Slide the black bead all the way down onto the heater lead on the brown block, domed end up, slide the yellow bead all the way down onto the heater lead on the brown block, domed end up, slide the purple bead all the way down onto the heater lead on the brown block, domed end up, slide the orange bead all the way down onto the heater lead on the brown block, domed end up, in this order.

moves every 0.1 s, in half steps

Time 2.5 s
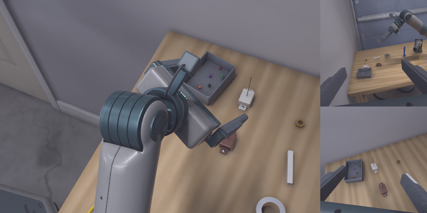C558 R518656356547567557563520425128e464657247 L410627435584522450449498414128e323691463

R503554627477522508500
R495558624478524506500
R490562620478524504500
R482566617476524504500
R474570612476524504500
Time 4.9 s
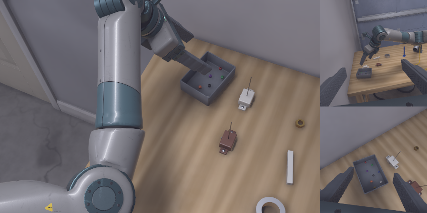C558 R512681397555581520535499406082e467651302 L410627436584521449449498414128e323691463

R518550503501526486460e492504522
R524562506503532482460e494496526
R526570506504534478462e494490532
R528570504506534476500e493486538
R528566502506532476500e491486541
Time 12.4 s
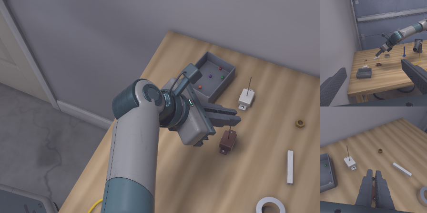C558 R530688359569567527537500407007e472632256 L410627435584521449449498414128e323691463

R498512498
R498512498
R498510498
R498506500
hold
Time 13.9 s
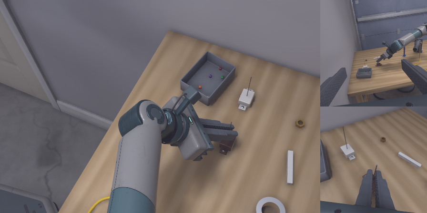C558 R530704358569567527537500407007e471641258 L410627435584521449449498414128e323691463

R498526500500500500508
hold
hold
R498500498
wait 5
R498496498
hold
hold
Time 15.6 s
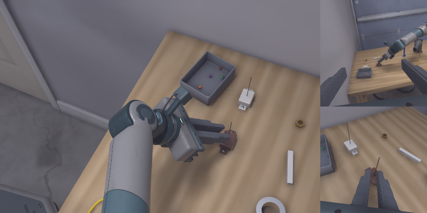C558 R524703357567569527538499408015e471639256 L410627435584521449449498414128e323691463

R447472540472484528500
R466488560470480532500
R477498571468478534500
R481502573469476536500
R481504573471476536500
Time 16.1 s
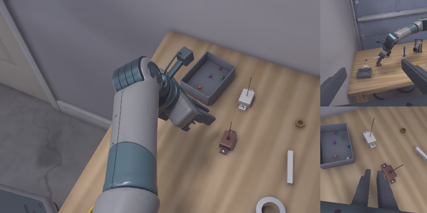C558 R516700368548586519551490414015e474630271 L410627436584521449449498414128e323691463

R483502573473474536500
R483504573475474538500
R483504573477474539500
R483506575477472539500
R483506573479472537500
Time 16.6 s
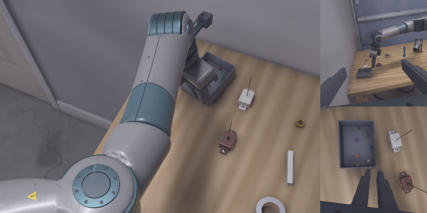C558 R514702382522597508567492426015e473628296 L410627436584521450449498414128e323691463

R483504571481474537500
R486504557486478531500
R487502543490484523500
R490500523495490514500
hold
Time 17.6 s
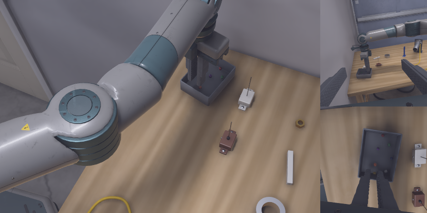C558 R511703394500600500578500438015e464629323 L410627436584521449449498414128e323691463

R502532494498498496500
R503552492
R501558492
R499552492
R497536492
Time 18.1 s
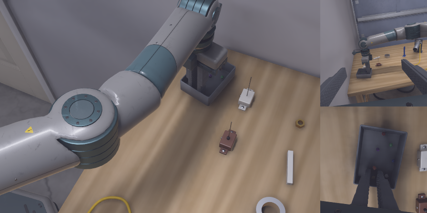C558 R512712394501600499579498439015e464633323 L410627436584521449449498414128e323691463

R496518494
hold
R496502496
R498500496500500500492
hold
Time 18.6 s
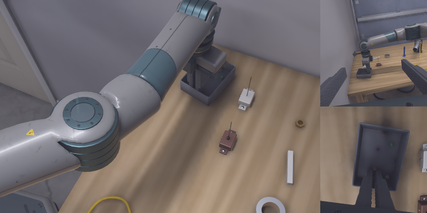C558 R512714393502600499579498438007e464635323 L410627436584521449449498414128e323691463

hold
hold
R498498498500500500497
R498498498500500500505
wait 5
R496498496
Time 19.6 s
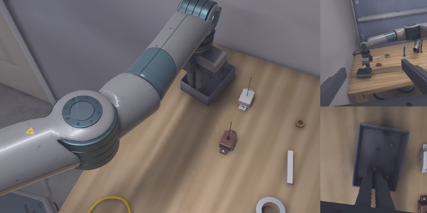C558 R512714394501600499579498438008e463635324 L410627436584521449449498414128e323691463

hold
R496498494
hold
hold
hold
R500484498
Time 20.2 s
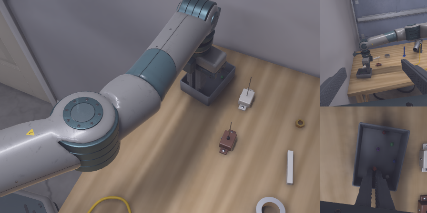C558 R511714393501600499579498438008e464635323 L410627436584521449449498414128e323691463

R502470502502498498500
R506468506513494493500
R509474509525490490500
R513484509535486486500
R515488511541484483500
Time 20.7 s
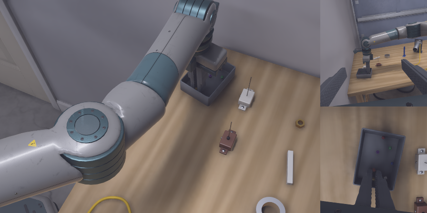C558 R513710395506599508581500442008e467633315 L409627436584521449449498414128e323691463

R515492513543482481500
R515494515544482479500
R515492515544482479500
R515492515544484477500
R515492515544484477500
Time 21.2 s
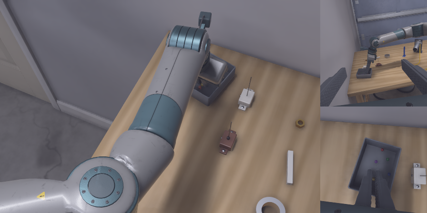C558 R517709398517591537588503452008e472638295 L410627436584521449449498414128e323691463

R515494515542484475500
R513502513536486478500
R509512509529490482500
R504518504
R500520502511496493510
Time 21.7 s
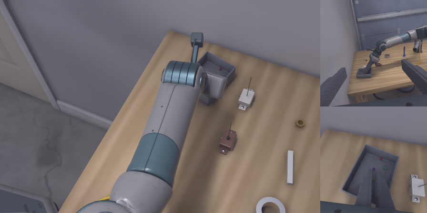C558 R519711401524578558592501460008e472646283 L410627436584521449449498414128e323691463

R500512500504498496507
hold
hold
R498500498
hold
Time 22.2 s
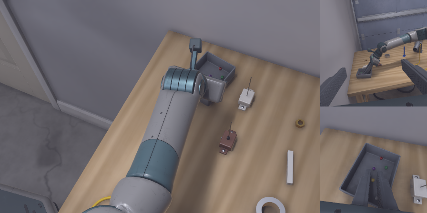C558 R519712401525576559592500461015e471648282 L410627436584521449449498414128e323691463

hold
hold
hold
hold
hold
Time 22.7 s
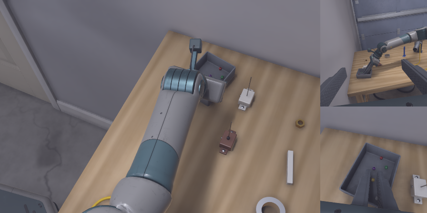C558 R519713401525576559592500461015e471648282 L410627436584521449449498414128e323691463

hold
hold
hold
hold
hold
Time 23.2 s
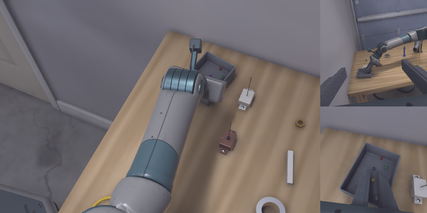C558 R519713401525576559592500461015e471648282 L410627436584521449449498414128e323691463

hold
hold
hold
hold
hold
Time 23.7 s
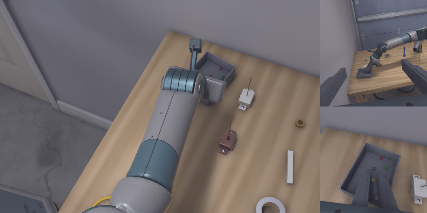C558 R519713401525576559592500461015e471648282 L410627436584521449449498414128e323691463

hold
R498480500
R498460500498500498500e506474504
R498436498492496493500e510456507
R498428496487490487500e511444511
R498440496479484481500
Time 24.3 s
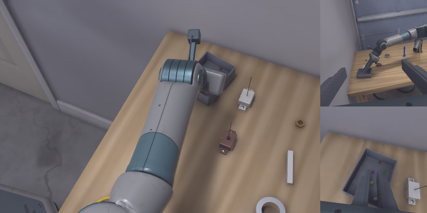C558 R519705401526577558593496463015e472642282 L410627436584521449449498414128e323691463

R498462496472480474500
R498482498468478472500
R498492496466476472500
R498496496466476474500
R498498494464474473500
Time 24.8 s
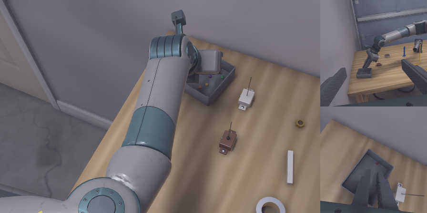C558 R519701401533583546594474480015e473634288 L410627436584521449449498414128e323691463

R498496494464474473500
R498496496464474475500
R498496496464474475500
R498498496461474477500
R498498494461474479500
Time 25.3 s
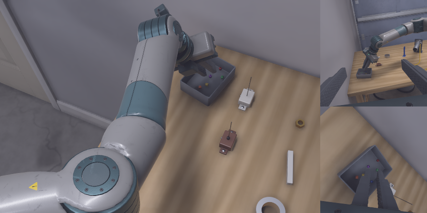C558 R519701400540586531590456506015e473628297 L410627436584521449449498414128e323691463

R498498494461474479500
R498496494461474481500
R498496496461474481500
R498498494459474483500
R498498494459474483500
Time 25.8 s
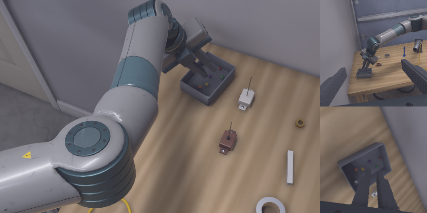C558 R519701400547587516580450534015e471623307 L410627436584521449449498414128e323691463

R498496494459474485500
R498496494459476485500
R498496496459476487500
R498496496457476487500
R498498494457474489500
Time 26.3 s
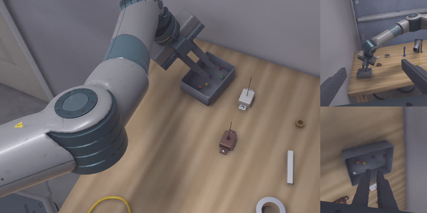C558 R519701399554584501567456560015e467620318 L410627436584521449449498414128e323691463

R498498494457474491500
R498498494457476491500
R498498494456476493500
R498498496456476493500
R496496496456476495500
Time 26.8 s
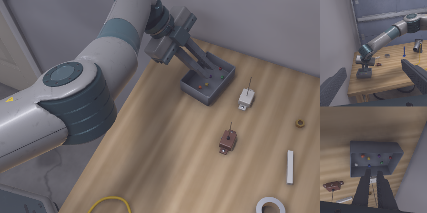C558 R519701399560579486553474581015e462620328 L410627436584521449449498414128e323691463

R496496494454478495500
R498496494456480495500
R498498494464484498500
R498498496472488498500
hold
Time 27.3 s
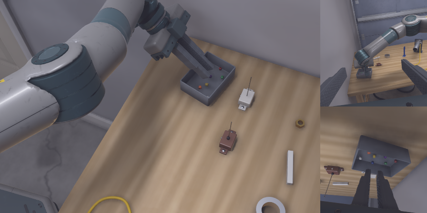C558 R519701398564572474541496591015e456622338 L410627436584521449449498414128e323691463

R498498496492496499500
hold
hold
hold
R504514496500502500500
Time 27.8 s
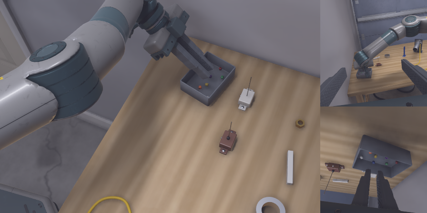C558 R519701398565571473539500592015e456622339 L410627436584521449449498414128e323691463

R506530494
R507550492
R504558494500502498500
R502552494
R500538496
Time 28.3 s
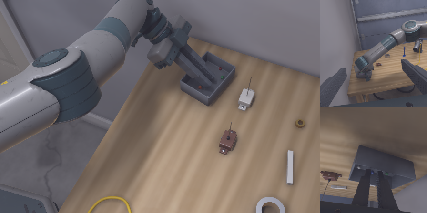C558 R520710398565571471541500591015e454629341 L410627436584521449449498414128e323691463

hold
R498508498
hold
R498500496500500500492
hold
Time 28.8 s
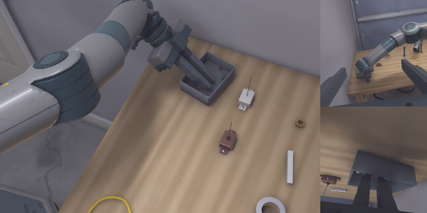C558 R520712398565570471541500591012e453631342 L410627436584521449449498414128e323691463

hold
hold
hold
R498498498500500500497
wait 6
R498496494
hold
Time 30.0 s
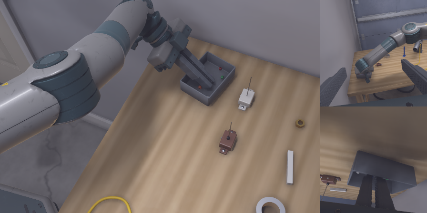C558 R520712398565570471541500591007e453631342 L410627436584521449449498414128e323691463

hold
hold
hold
R498480498
R498458498
R500422496502500500500
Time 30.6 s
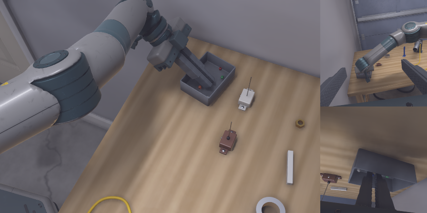C558 R520710397565570471541500591007e454629341 L410627436584521449449498414128e323691463

R498396494504502500500
R499388486512508499500
R499396480522514496500
R502426472532520494500
R502456468541524493500
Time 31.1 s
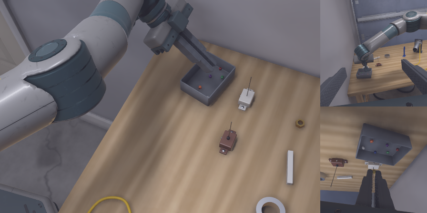C558 R520693396565571474544493589007e459615333 L409627436584521449449498414128e323691463

R502478466543526493500
R502490466545528493500
R502492466544528495500
R502494464544528495500
R502494466544528495500
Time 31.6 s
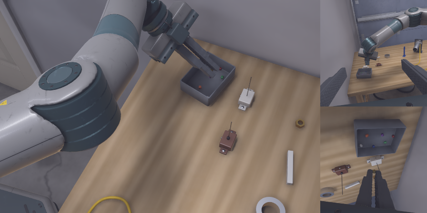C558 R521689389564575485559464572007e466612319 L410627436584521449449498414128e323691463

R502496464544528497500
R502496466544530497500
R502496466544530499500
R502496466544530499500
R502494466544528501500
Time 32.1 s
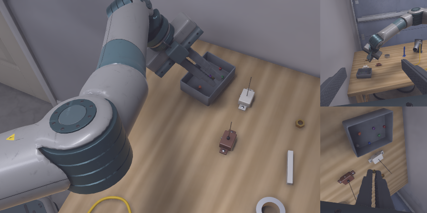C558 R522688383564577495570445545007e471612305 L410627436584521449449498414128e323691463

R502494464544528501500e517510431
R502494464544528503500e515512431
R502496464544530503500e511514433
R502498466544530505500 Le506502502
R502496466544530505500
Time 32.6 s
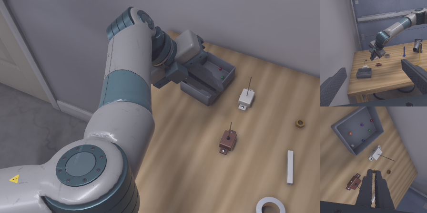C558 R522688377563578505577437512007e474614291 L410628435584521449449498414128e323692463

R502492466544528505500
R500496466544528507500
R502494466544528507500
R502496466541530509500
R502496466541530509500
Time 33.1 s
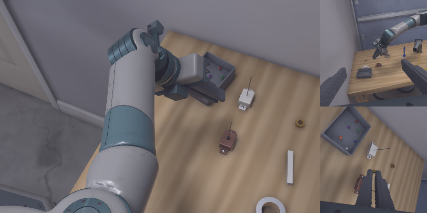C558 R523687371561578516579442479007e475618276 L410627435584521449449498414128e323691462

R502496466541530509500
R502496466543528511500
R502494466543528511500
R502494466543528513500
R502496466543528513500
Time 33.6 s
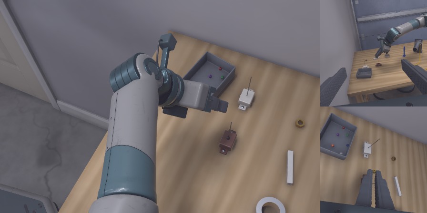C558 R524687364560576526575459449007e474624263 L410627435584521449449498414128e323691462

R502494468543528513500
R502496466541528515500
R500496468541528515500
R502494468541528517500
R504498470539526517500
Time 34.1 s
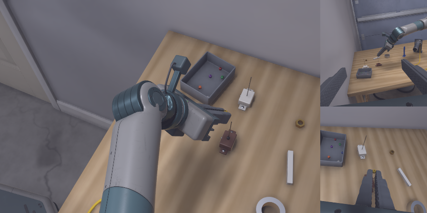C558 R524686359558573535567481428007e471630250 L410627435584521449449498414128e323691462

R511504481531520512500
R517512493523514510500
R516510501e498510498
R510506503
hold
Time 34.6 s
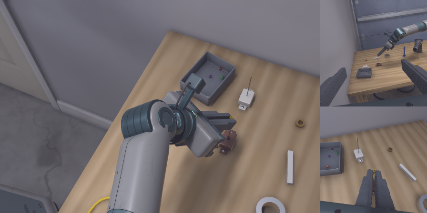C558 R527688356557571541559500419007e469633246 L410627435584521449449498414128e323691462

hold
hold
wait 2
R498498502
R498498504
hold
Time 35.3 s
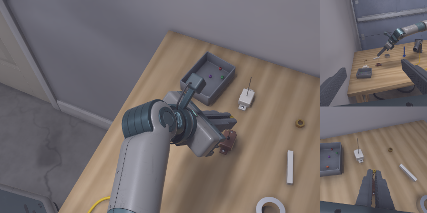C558 R527688357557571542559500419007e469633246 L410627435584521449449498414128e323691462

hold
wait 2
R498500498
R500504498
R500508498
R500510498
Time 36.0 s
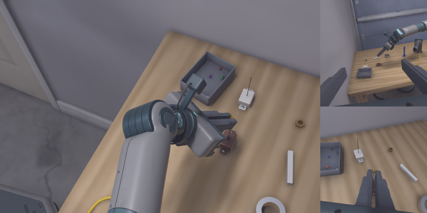C558 R527689357557571542559500419007e469634246 L410627435584521449449498414128e323691462

R498512498
R498512498
R498512498
R498512498
R498512500
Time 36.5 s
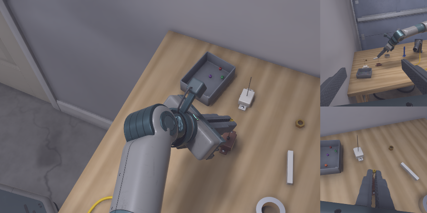C558 R527692357557571542559500419007e469635246 L410627435584521449449498414128e323691462

R498512500
R498512500
R498512498
hold
R498504498
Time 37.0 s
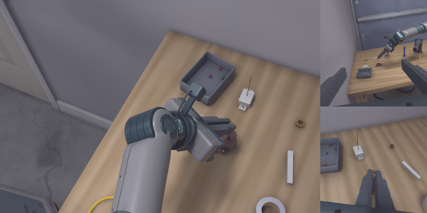C558 R527694357557571542559500419007e469637246 L410627435584521449449498414128e323691462

hold
R498500500
hold
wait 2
R498514498
R498532498
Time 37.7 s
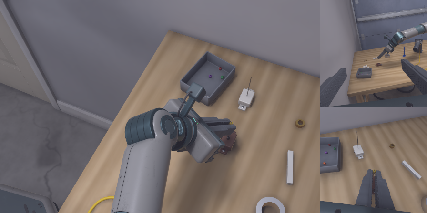C558 R527695357557571542559500419007e469637247 L410627435584521449449498414128e323691462

R498552498e499522510
R498564500
R498562498
R498552498500500500508
R498532498
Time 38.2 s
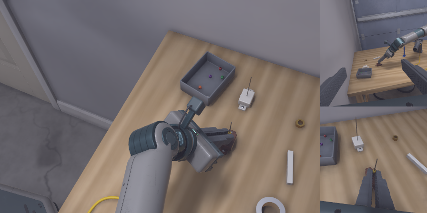C558 R528707357557571541559500419007e468642248 L410627435584521449449498414128e323691463

hold
hold
R498500500
hold
hold
hold
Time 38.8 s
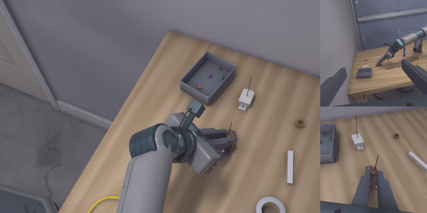C558 R528708357557571542559500419015e468644248 L410627435584521449449498414128e323691463

R487488491
R475474486
R455452491
R441440510500498500500
R450448551502496498500e514484535
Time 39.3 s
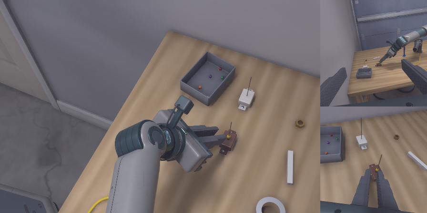C558 R521702356557571542559500419015e467642245 L410627435584521449449498414128e323691463

R469468594502494498500
R489488626502492496500
R500498638502492496500
R504502643502492496500e517514629
R504502643504492496500e511514631
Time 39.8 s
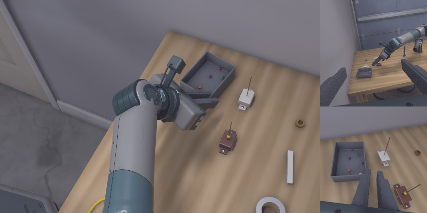C558 R520700381556569546563500422015e471643263 L410627436584521449449498414128e323691463

R504500641504492496500e505512631
R505502635504494496500e499512628
R504502613502494496500
R504502586502496496500
R503500550
